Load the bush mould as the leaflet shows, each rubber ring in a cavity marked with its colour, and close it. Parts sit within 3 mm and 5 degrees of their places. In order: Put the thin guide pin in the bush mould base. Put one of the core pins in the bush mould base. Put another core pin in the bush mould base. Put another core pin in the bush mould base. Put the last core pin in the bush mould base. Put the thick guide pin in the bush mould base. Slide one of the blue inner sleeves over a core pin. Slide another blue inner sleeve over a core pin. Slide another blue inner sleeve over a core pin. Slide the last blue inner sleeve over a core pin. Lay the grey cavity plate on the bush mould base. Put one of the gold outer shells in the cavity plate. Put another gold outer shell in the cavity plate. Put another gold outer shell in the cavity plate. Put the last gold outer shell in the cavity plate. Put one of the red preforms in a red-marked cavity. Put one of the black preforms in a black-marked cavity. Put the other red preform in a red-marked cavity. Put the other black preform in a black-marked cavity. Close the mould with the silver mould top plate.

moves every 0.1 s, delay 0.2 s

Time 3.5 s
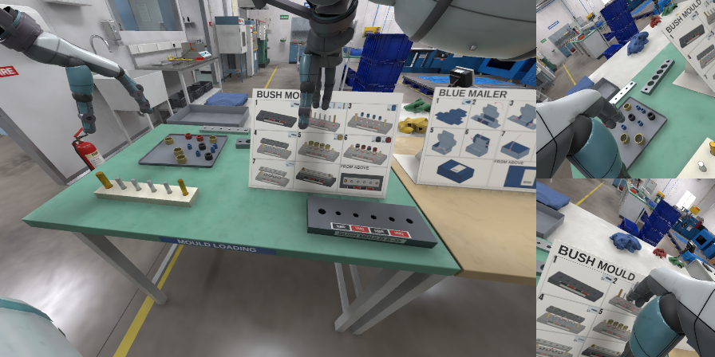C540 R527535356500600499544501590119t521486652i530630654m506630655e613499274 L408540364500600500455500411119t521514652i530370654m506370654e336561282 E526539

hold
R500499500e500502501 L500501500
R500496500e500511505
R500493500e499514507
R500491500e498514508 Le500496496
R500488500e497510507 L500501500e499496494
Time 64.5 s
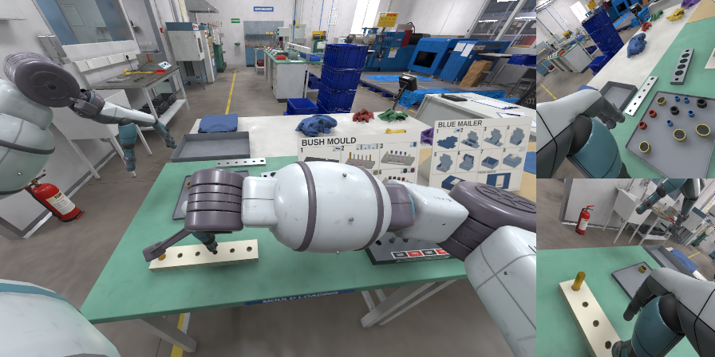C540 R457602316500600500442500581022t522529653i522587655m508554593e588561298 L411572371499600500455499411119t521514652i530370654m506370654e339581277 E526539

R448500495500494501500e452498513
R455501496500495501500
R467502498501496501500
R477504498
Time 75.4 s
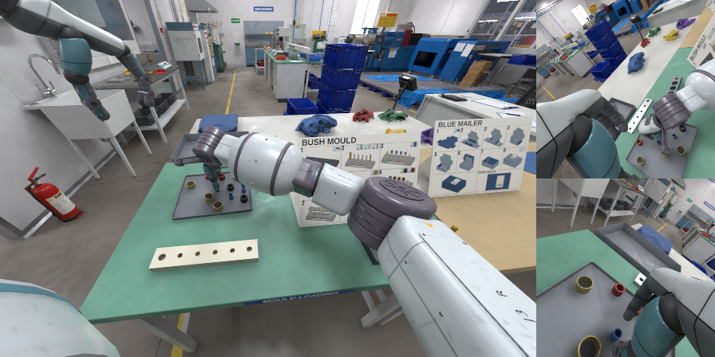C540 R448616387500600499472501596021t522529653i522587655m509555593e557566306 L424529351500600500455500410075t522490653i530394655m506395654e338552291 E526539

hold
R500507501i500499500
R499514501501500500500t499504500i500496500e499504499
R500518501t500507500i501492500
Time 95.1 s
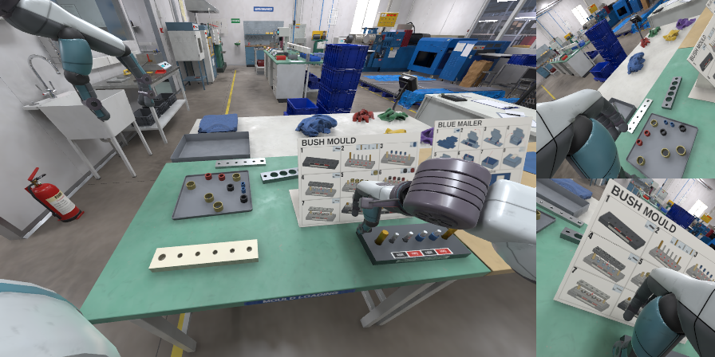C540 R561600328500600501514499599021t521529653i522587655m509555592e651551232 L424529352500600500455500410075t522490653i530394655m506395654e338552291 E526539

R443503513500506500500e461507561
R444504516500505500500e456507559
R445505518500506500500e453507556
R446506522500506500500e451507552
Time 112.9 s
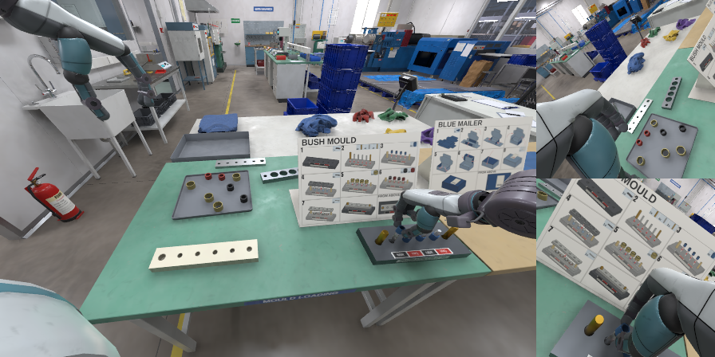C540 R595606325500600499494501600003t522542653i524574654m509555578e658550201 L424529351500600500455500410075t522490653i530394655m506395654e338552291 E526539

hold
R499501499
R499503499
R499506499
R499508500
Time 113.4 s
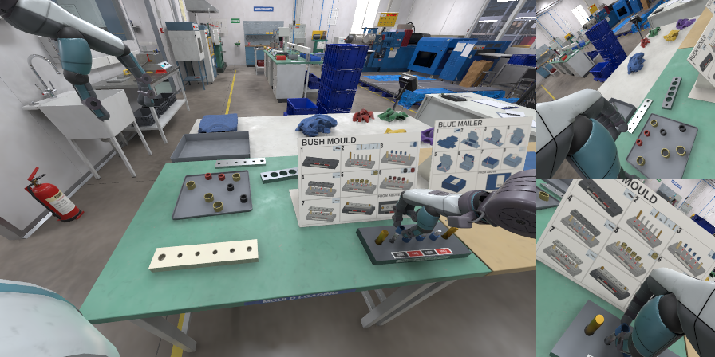C540 R595606324500600499493501600003t522542653i524574654m509555578e658550201 L424529351500600500455500410075t522490653i530394655m506395654e338552291 E526539

R500510500
R500512500
R500515499
R500517500
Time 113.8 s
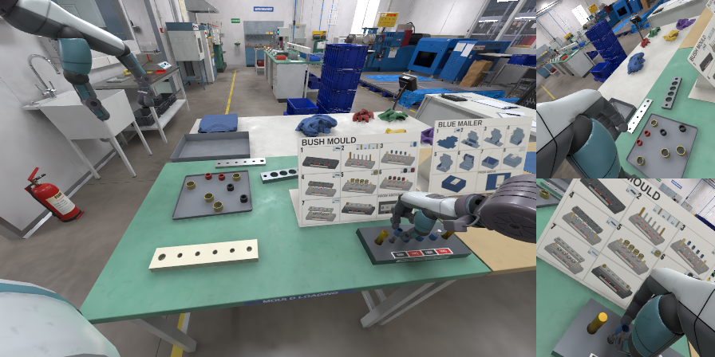C540 R595608324499600499493501600003t522542653i524574654m509555578e658551201 L424529351500600500455500410075t522490653i530394655m506395654e338552291 E526539

R500516500
R500513500e500502500
R500508500
hold
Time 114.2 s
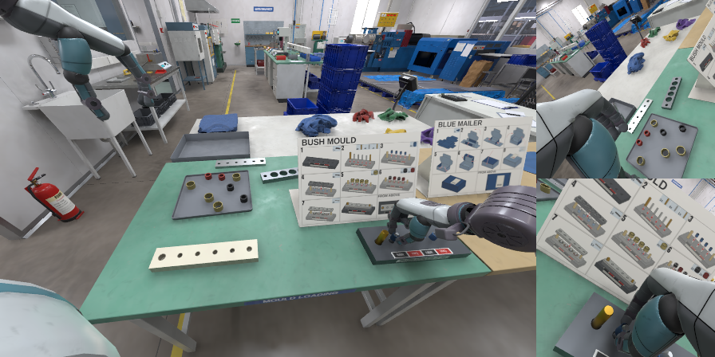C540 R595615324499600499493501600003t522542653i524574654m509555578e658554200 L424529351500600500455500410075t522490653i530394655m506395654e338552291 E526539

R500501500
hold
hold
Rt502508498i501493498 L500509500t500498500i500501500m500502500
R500501500t500503499i500498499 L500519500t500494500i500504500m500505500
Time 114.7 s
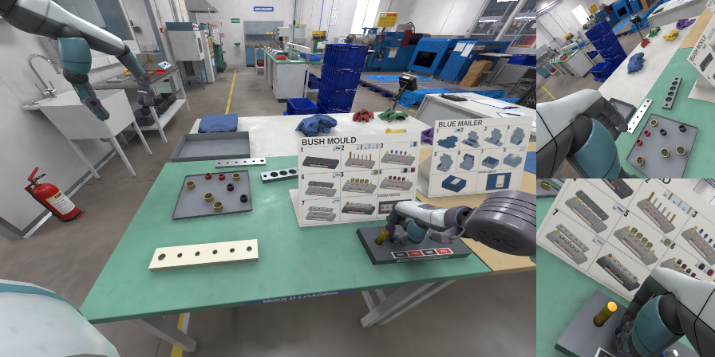C540 R595617324499600499493501600003t522542653i524574654m509555578e658554201 L424528351500600500455500410075t522490653i530394655m506395654e338552291 E526539

Rt500499500i500501500 L500532499500501500500
R500500500 L500540499500502500500i500504500
R500497500t500499500 L500549497500503500500t500497500i500501500e501541480
R502493500t500499500i500501500 L500554496500505500500t500493500i500505500m500503500
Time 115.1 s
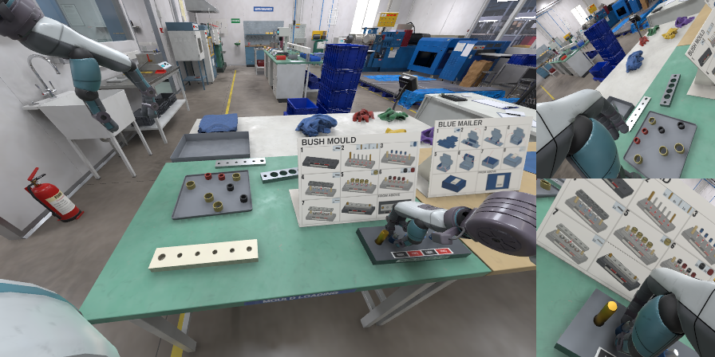C540 R595617324499600499493501600005t522540653i524576655m509555578e658554200 L424537351500600500455500411066t522485653i530398655m506399655e338558290 E526539

R510486498500498500500t500497500i499503500 L501557494500507500500t499500500i500501500m500501500
R520481495500496500500t500492500i499508500m500499503 L501557492500509500500t500502500
R534477493500493500500t500490500i499510500m500500505 L502556490500511500500m500499500
R544476491500491500500t500489500i499511500m500497507 L503556489500513500500t500502500
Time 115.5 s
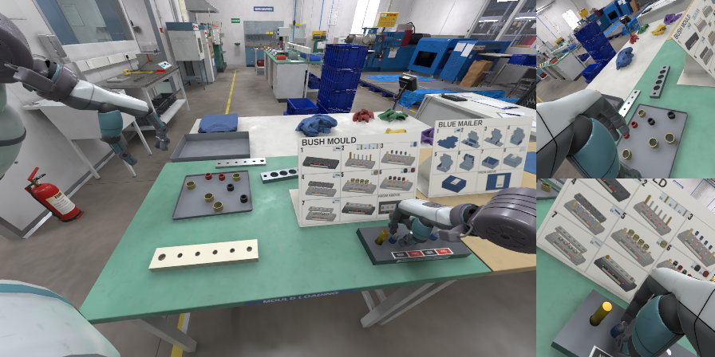C540 R596615324500600499492501600007t521539653i524577655m509555578e658553199 L424556350500600500449500414059t522481653i530401655m506401655e339577281 E526539

R551476490500490500500t500489500i498511500m500499509 L504554490500516500500
R552477490500489501500t500489500i499511500m500500508e501486473 L506553491500518500500
R554478490500489501500t500489500i499510500m500501506 L507548494500519500500
R554480489500488500500 L508543497500519500500
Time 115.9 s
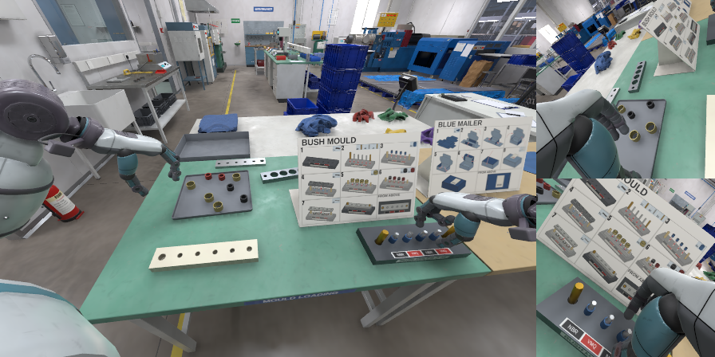C540 R615604320500600499479500598027t521525653i522592655m509553588e659548189 L425582345500600500432500427064t521484653i530400655m506400655e343595267 E526539

R554481489500488500500m500500502 L510537501500520500500
R554482489500488500500 L513533505500520500500
R555482490499489500500 L516528511500520500500
R555482490499489499500e500495500 L518524517500519500500
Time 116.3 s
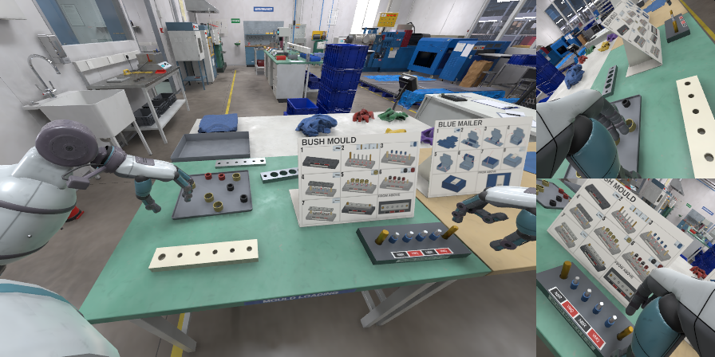C540 R636595316499600500463499593040t521516653i521600655m509554592e659544181 L429598344500600500414500448064t521484653i530400655m506400655e346603260 E526539

R554484490499488499500e501493506 L521520522500519500500
R554484490500488499500 L524516526500519500500
R554486489499489500500 L528513530500519499500
R553486490500489500500 L530508532500519499500
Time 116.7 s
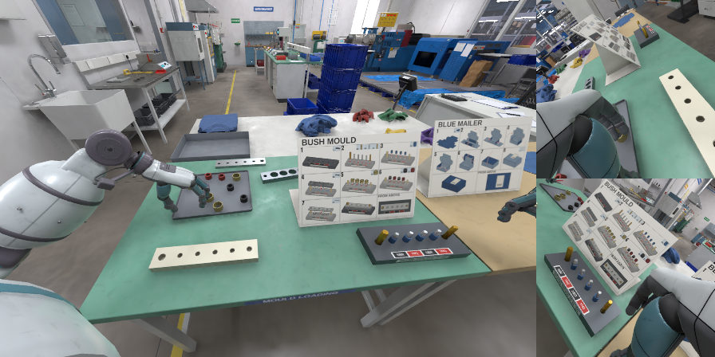C540 R658588311499600500448500585040t521516653i521600655m509554593e659542180 L437608351500600500404500473064t521484653i530400655m506400655e345599267 E526539

R542492492499491500500 L526506528500516500500e501460545
R529496494499494499500 L521503523501512500500e503465537
R521496496499495499500 L518501520501509499500
R519498495500496499500 L517502518500509499500
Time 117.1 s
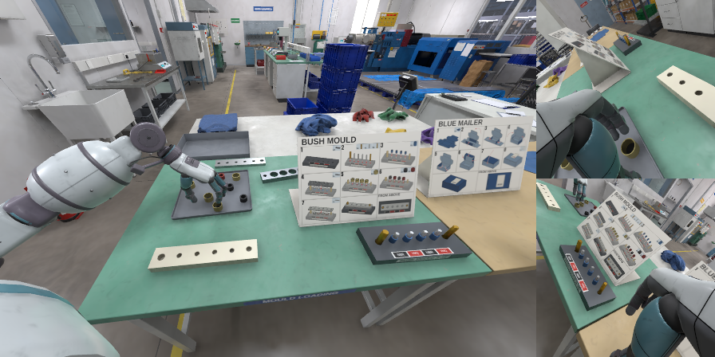C540 R677584307498600500437499577040t521516653i521600655m509554593e659542185 L448612362499600499400499498064t521484653i530400655m506400655e345585287 E526539

R516499497500497499500 L518501520500510499500e525517528
R513502498499498499500 L521502521500510499500e534532528
R510504499499497500500 L523502520500510499500e537531529
R509503499 L524501521500511500500e537521531
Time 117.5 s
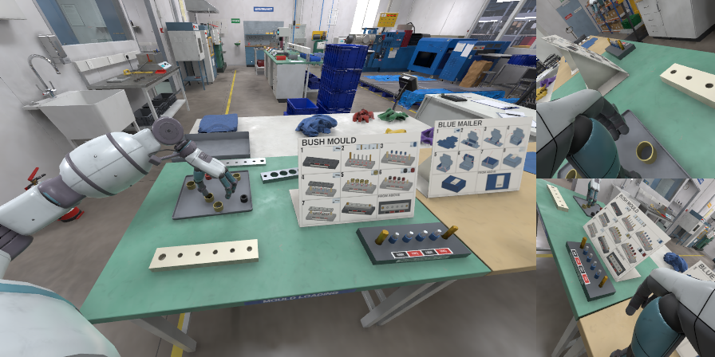C540 R685583305499600500433499574040t521516653i521600655m509554593e659542189 L455613370500600499401500512064t521484653i530400655m506400655e352582300 E526539

L527499524501514500500
L531500527501516500500
L535500529500517500500
L538500530500519500500
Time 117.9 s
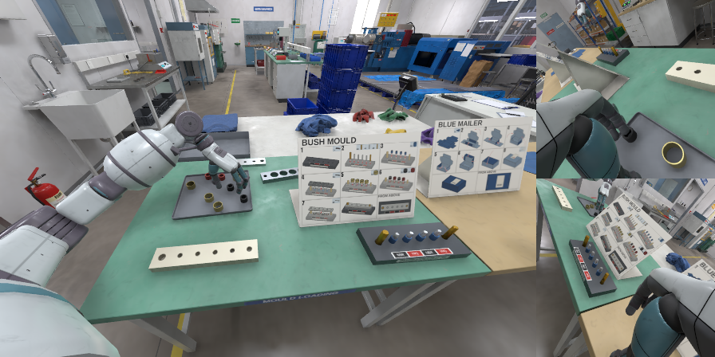C540 R687584305499600500431499572040t521516653i521600655m509554593e659542191 L466613379501600499404501529064t521484653i530400655m506400655e367592312 E526539

L540499530501520500500
L540499528501519501500e555490539
L540498526501519501500e548479537
L539498525501519500500e543470535
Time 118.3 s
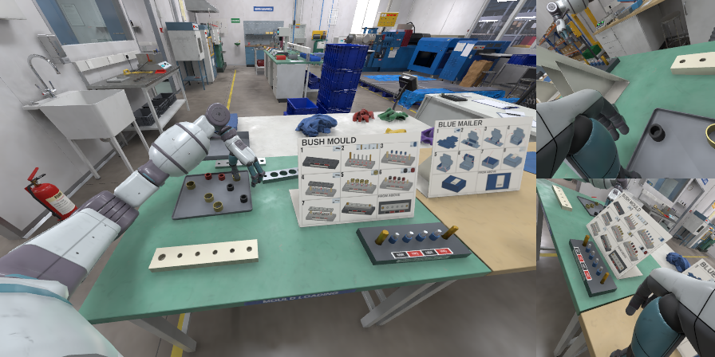C540 R687584305499600499431500572040t521516653i521600655m509554593e659542191 L481613391501600499416501553064t521484653i530400655m506400655e391595328 E526539

L538499524501520500500e544468533
L538499523501519500500e544466530
L538500521501519500500e546465527
L537500520501519500500e549464524
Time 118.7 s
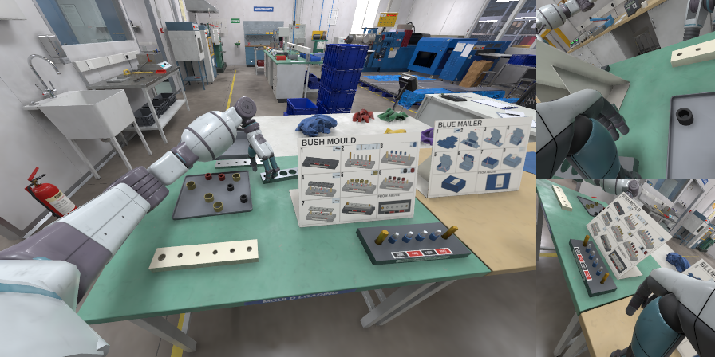C540 R687584305499600499431500572040t521516653i521600655m509554593e659542191 L497613401500600499433501575064t521484653i530400655m506400655e410585343 E526539

L537500518501520500500e552464520
L537501517501519500500e556466517
L534502516501518500500e556473510
L529504513501515500500e554481506
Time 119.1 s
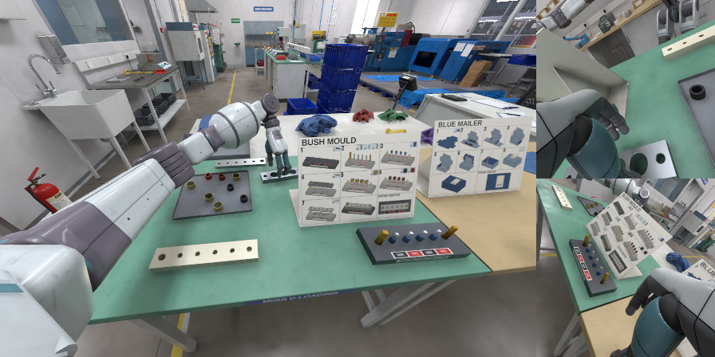C540 R687584305499600499431500572040t521516653i521600655m509554593e659542191 L512613409500600499456501590064t521484653i530400655m506400655e430571352 E526539

R500500500 L522507509501512500500
L515509505501508500500
L507508502
hold
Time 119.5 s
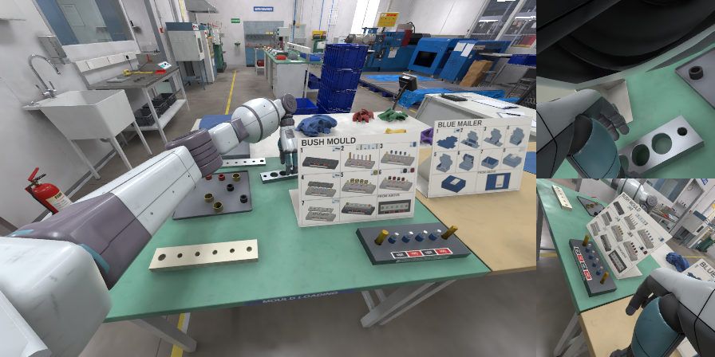C540 R687584305499600499431500572040t521516653i521600655m509554593e659542191 L523615414501600499475501597064t521484653i530400655m506400655e452562355 E526539

hold
hold
hold
hold
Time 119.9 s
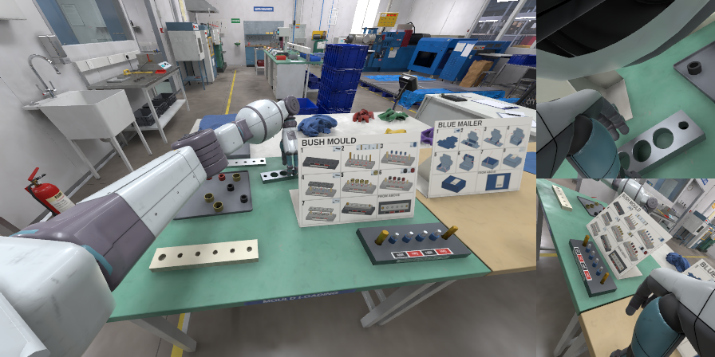C540 R687584305499600499431500572040t521516653i521600655m509554593e659542191 L524616414500600500477501597064t521484653i530400655m506400655e456562355 E526539

L500500500500501500500
R501500500
hold
hold
hold
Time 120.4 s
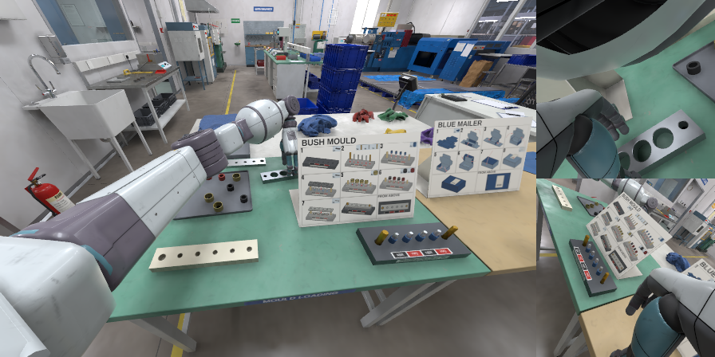C540 R688584305499600499431500573040t521516653i521600655m509554593e659542191 L524616414500600500477500597064t521484653i530400655m506400655e456562355 E526539

L501507500500500501500
L502513500
L502516499499500501500
L501514500
L501513500
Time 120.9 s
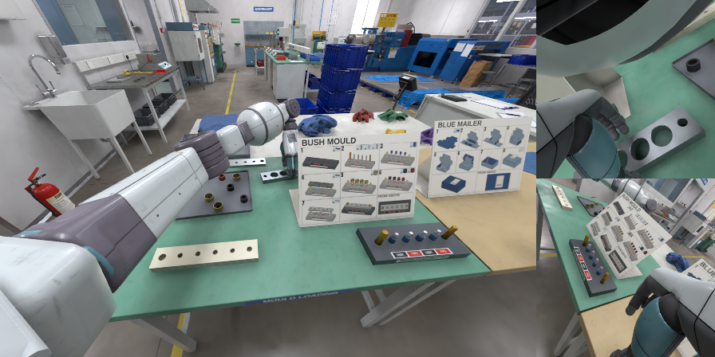C540 R688584305499600499431500572040t521516653i521600655m509554593e659542192 L525620414500600500478500597064t521484653i530400655m506400655e457563355 E526539

L500511500
L500507500
hold
hold
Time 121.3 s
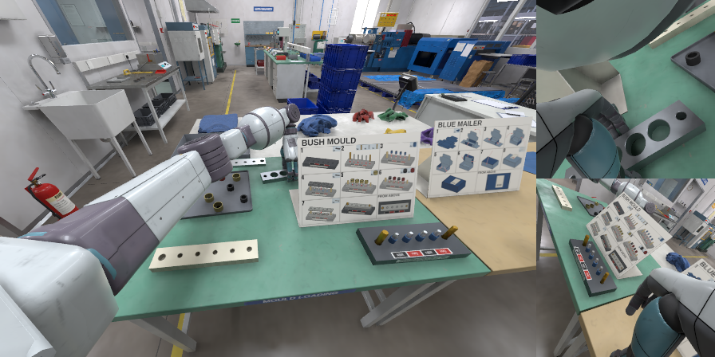C540 R688584305499600499431500572040t521516653i521600655m509554593e659542191 L525624414499600499477501597064t521484653i530400655m506400655e459565354 E526539

hold
Lt500496500i500503500m500504500
Lt500493500i500507500m500507500
Lt500489500i500510500m500510500
Lt500488500i500511500m500510500
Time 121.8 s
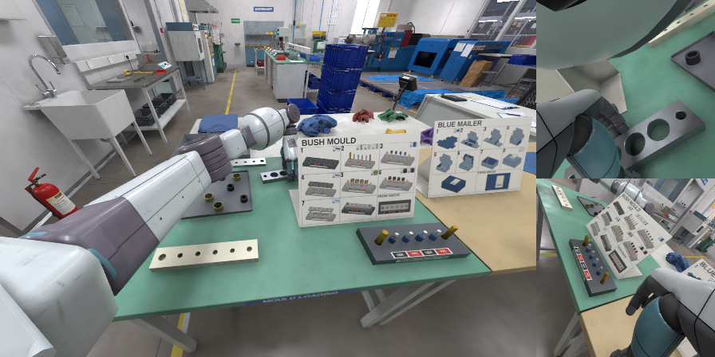C540 R688584305499600499431499572040t521516653i521600655m509554593e659542192 L525625414499600499477501597063t521484653i530400655m506401655e459565354 E526539

Lt500499500i500501500m500501500
Lt501490498i500507498m500503498
Lt502478495i500515496m500507497
Lt502469493i500521495m500511497
L499499501
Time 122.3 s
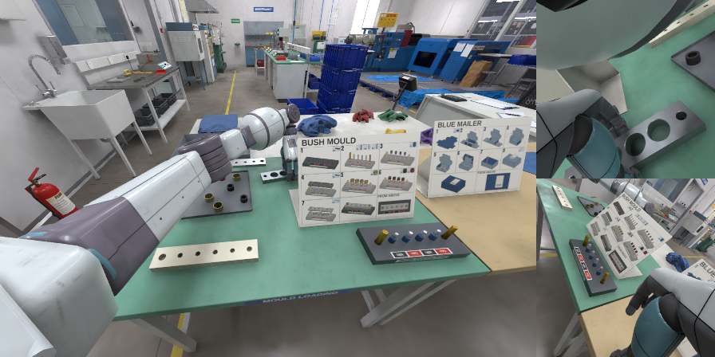C540 R688584305499600500431499572040t521516653i521600655m509554593e659542192 L525624414499600499478501597052t521479653i530407655m506406655e459566354 E526539

L499496501t502469492i500522495m500513497
L500492500
L500486500
L497477499500498500500
L492467497500495500500
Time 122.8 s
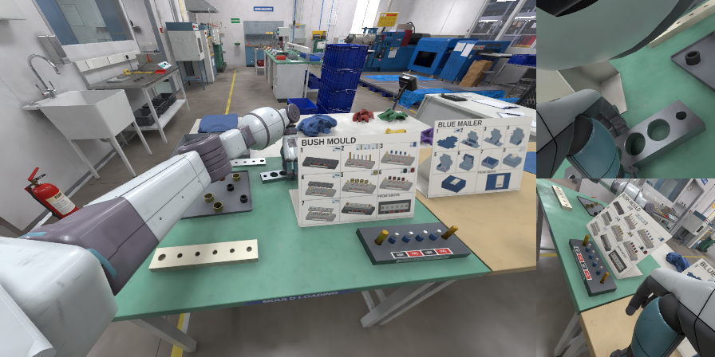C540 R688584305499600499431500572040t521516653i521600655m509554593e659542191 L525624413499600499477501597049t521477653i530408654m506407655e458565354 E526539

L484458493500490500500e461488505
L477459490500485499500e443488503
L472464487500482499500e435492499
L471471483499480499500e436499495
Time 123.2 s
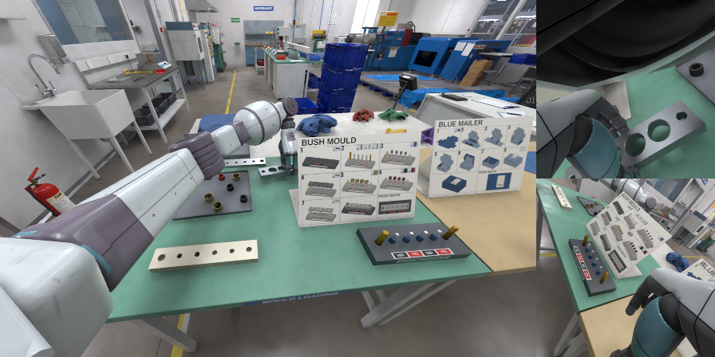C540 R687584305499600499431499572040t521516653i521600655m509554593e659542191 L522615412499600499471501596049t521477653i530408654m506407655e451563354 E526539

L474473479499480499500e438502491
L477475477499480499500e441502488
L480475474500480499500e444500486
L481477472499480500500e447499484
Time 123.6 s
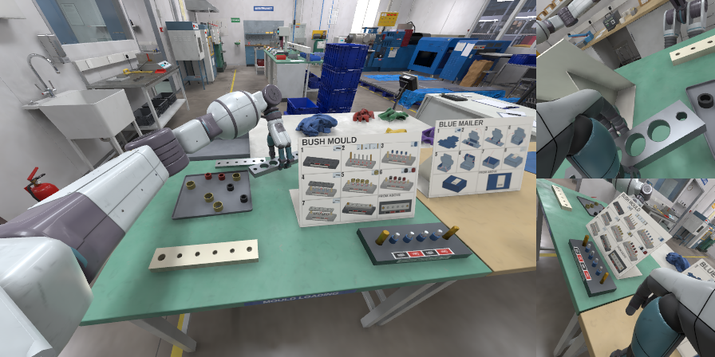C540 R688584305499600499431500572040t521516653i521600655m509554593e659542191 L511604407499600499447500585049t521477653i530408654m506408655e426562353 E526539

L484478470499480499500e450502482
L486480469499480499500
L489480467499480499500
L491480466499480499500
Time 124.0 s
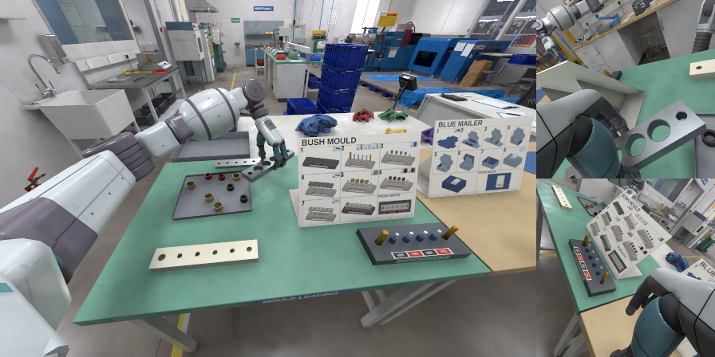C540 R688584305499600499431499572040t521516653i521600655m509554593e659542191 L503598396499600499426499567049t521477653i530408654m506407655e404563348 E526539

L494481464500480499500
L497481463500480499500
L501482462500480499500
L503483462499480499500
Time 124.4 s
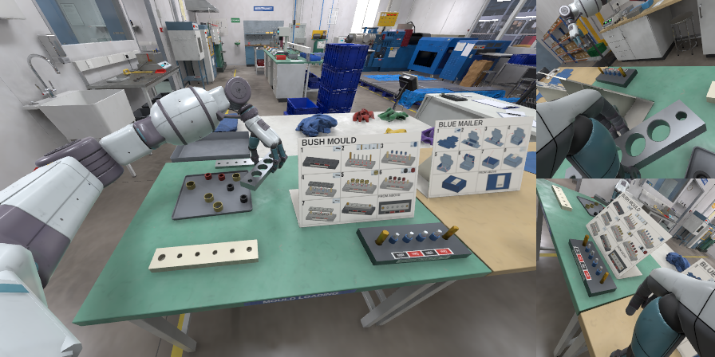C540 R688584305499600499431500572040t521516653i521600655m509554593e659542191 L499592383499600499410499544049t521477653i530408654m506408655e387561340 E526539

L506484463499480499500e475488485
L509485463499480499500e480487488
L512486463500480499500
L515485463500480499500
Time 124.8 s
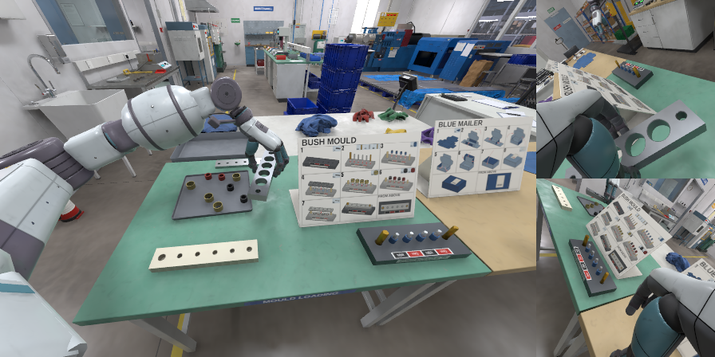C540 R688584305499600499431499572040t521516653i521600655m509554593e659542191 L500588369499600499401500517049t521477653i530408654m506408655e375558333 E526539

L518486464500481500500
R500500499 L521487465500481500500
L524488466500480499500t503468492i499521495
L527489467500480499500
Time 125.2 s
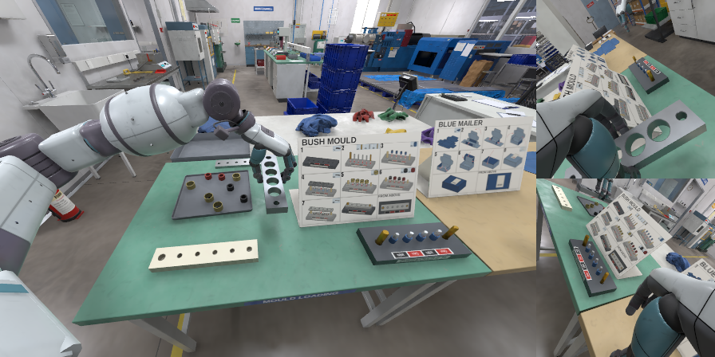C540 R688584305499600499431500572040t521516653i521600655m509554593e659542191 L505584354500600499401500489049t521477653i530408654m506408655e371555331 E526539

L530489469499480499500e530502521
L533489471499481500500e542502527
L536490473500480500500e551502530
L539492474500480500500e561504531
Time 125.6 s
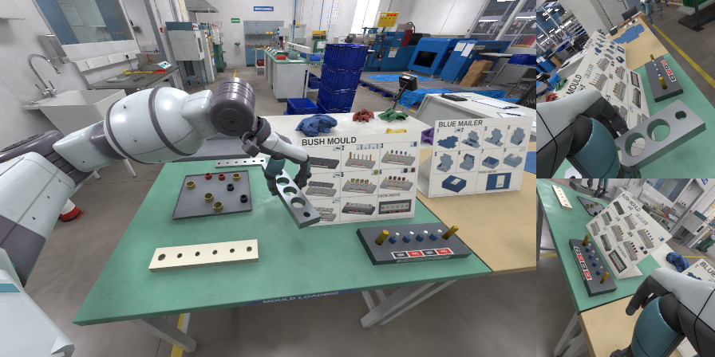C540 R688584305499600499431500572040t521516653i521600655m509554593e659542191 L515582341500600499408500462049t522477653i530408654m506408655e380556337 E526539

L542492476500480500500e568499531
L544493478500481500500e573492529
L546494481500480501500e578491526
L549494483500480501500e584493520
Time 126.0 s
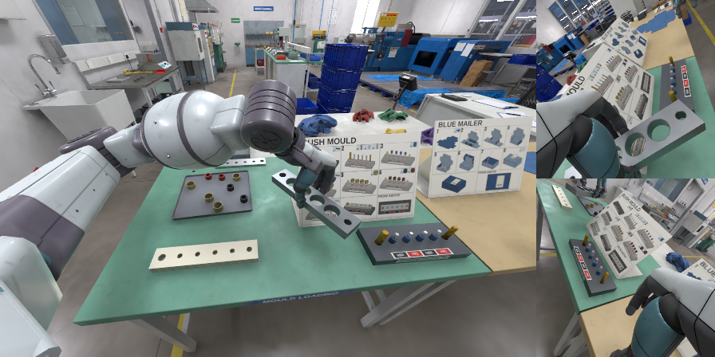C540 R688584305499600499431500572040t521516653i521600655m509554593e659542191 L530580331501600499422500438049t522477653i530408654m506408655e402557348 E526539

L552496486500480500500e584484514
L555497488501481500500e580465510
L556498492501481500500e574447505
L557498494500481500500e571441499
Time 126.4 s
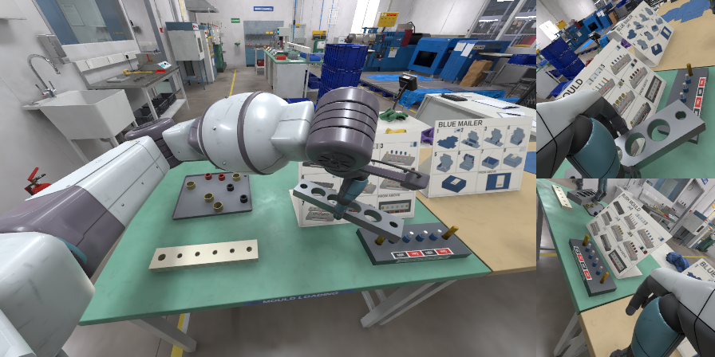C540 R688584305499600499431500572040t521516653i521600655m509554593e659542191 L550580324501600498442499419049t522477653i530408654m506408655e435554356 E526539

L557501497500481500500e569441492
L557503499500482500500e568450486
L556505502501482500500e564457482
L555507505501483499500e561476480
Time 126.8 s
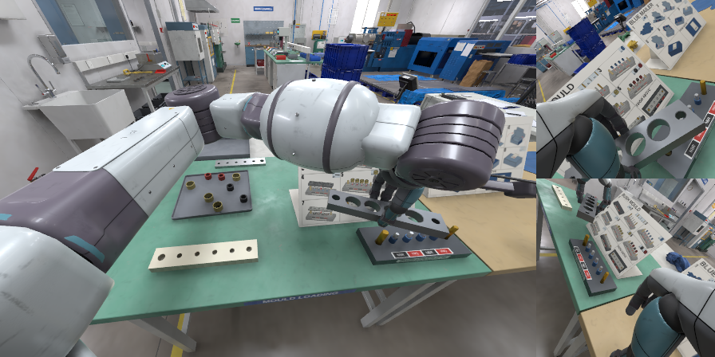C540 R687584305499600499431500572040t521516653i521600655m509554593e659542191 L572582321500600499465499406049t522477653i530408654m506408655e464533356 E526539

L554510507500484499500e557496480
L552514508500485499500e555510479
L546519508500487499500e548516480
L537523507501490499500e539517482
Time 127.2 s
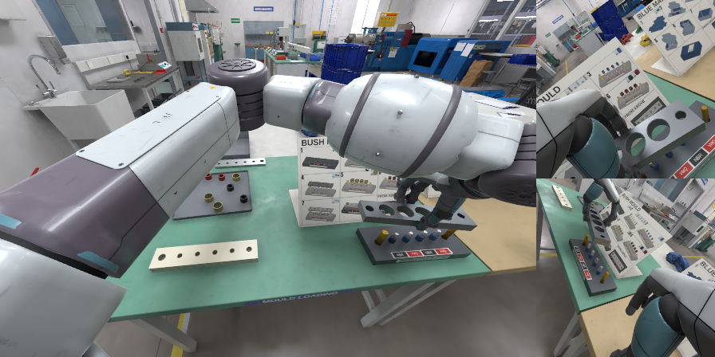C540 R687584305499600499431500572040t521516653i521600655m509554593e659542191 L595587323500600499489499401049t522477653i530408654m506408655e489524348 E526539

L525522505501493499500e527517487
L512519502500496499500e515515493
L504511501e505510498
L499503501500500499500e500502500
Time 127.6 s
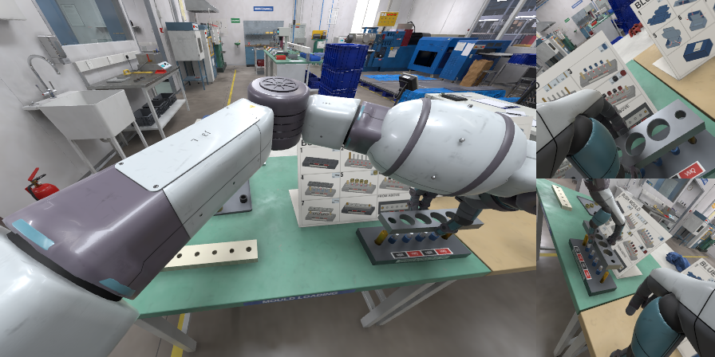C540 R687584305499600499431500572040t521516653i521600655m509554593e659542191 L611597325500600500504500400049t522477653i530408654m506408655e505531340 E526539

L498496500e500498500
Le498498501
hold
hold
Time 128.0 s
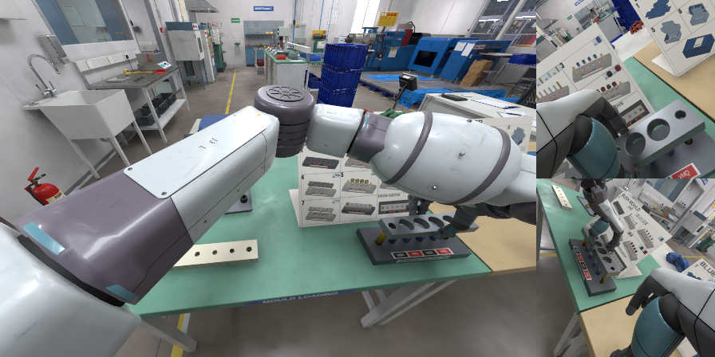C540 R687584305499600499431500572040t521516653i521600655m509554593e659542191 L613602326500600500506500400049t522477653i530408654m506408655e507533339 E526539

L497496499500501500500
L495498499
L495499499500501500500
L497498500
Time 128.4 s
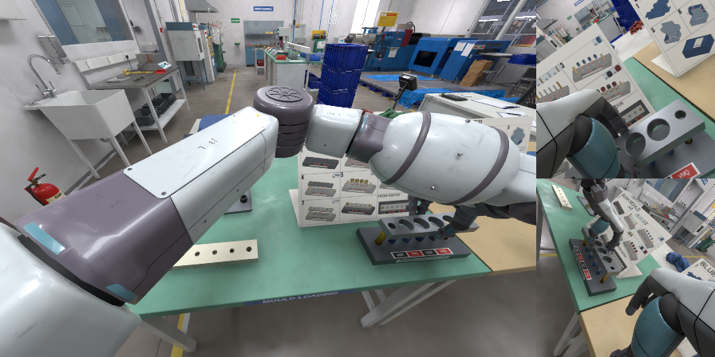C540 R687584305499600499431499572040t521516653i521600655m509554593e659542191 L612602326501600500505500400049t522477653i530408654m506408655e507534340 E526539

L499499499e500498500
L499501499e500500500
L499502499e503503499
L499503499e500503500
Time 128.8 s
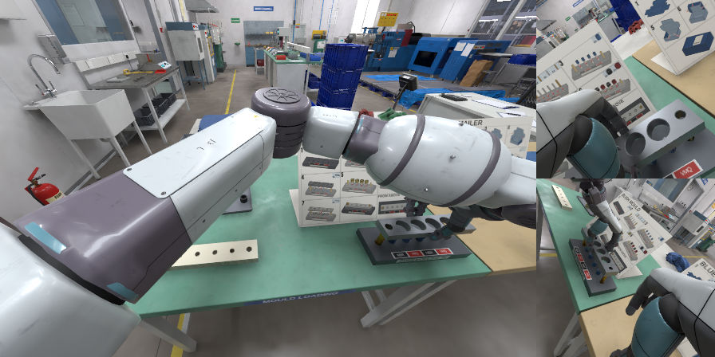C540 R687584305499600499431500572040t521516653i521600655m509554593e659542191 L611604326501600500504500400049t522477653i530408654m506408655e506535340 E526539

L499505499e502503499
L500506499e502503499
L499507500e503504499
L499507500e501504500
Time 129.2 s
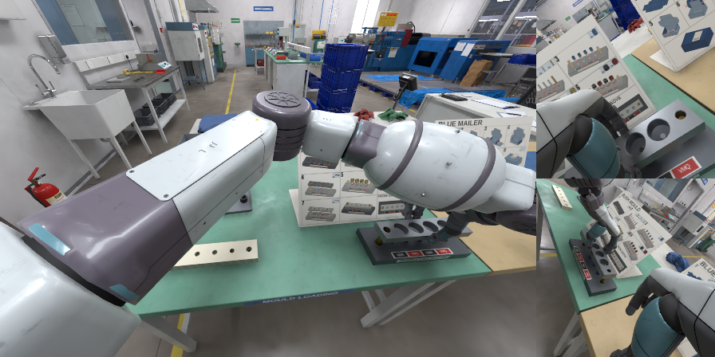C540 R687584305499600499431499572040t521516653i521600655m509554593e659542191 L611607325500600500504500400049t522477653i530408654m506408655e506536340 E526539

L499506500e500504500
L499506499e502505499
L499506499e502505499
L499507499e502505499
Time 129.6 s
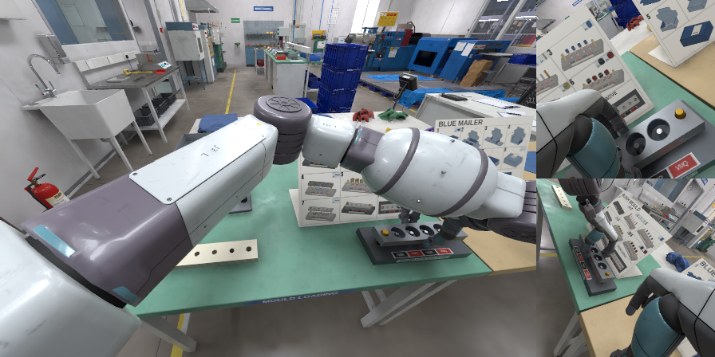C540 R687584305499600499431500572040t521516653i521600655m509554593e659542191 L611612325500600499504499400049t522477653i530408654m506408655e506539340 E526539

L500506499e502503499
L500503499e502502499
Le500500500
hold
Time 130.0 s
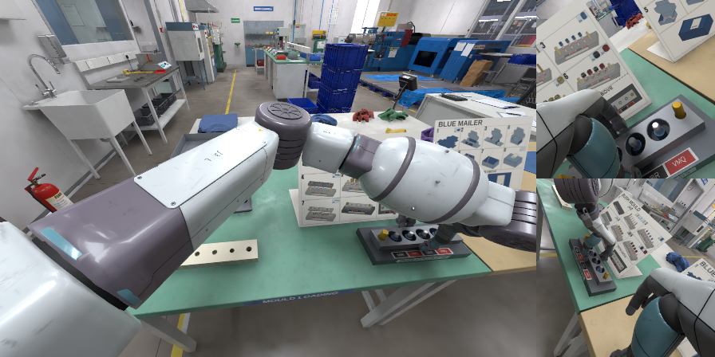C540 R687584305499600499431500572040t521516653i521600655m509554593e659542191 L611617325500600500504499400049t522477653i530408654m506408655e507542340 E526539

hold
hold
L499500500t501484497i500511498m500506498
Lt501500500i500501500m500501500
L499499500t500501500i500499500m500499500
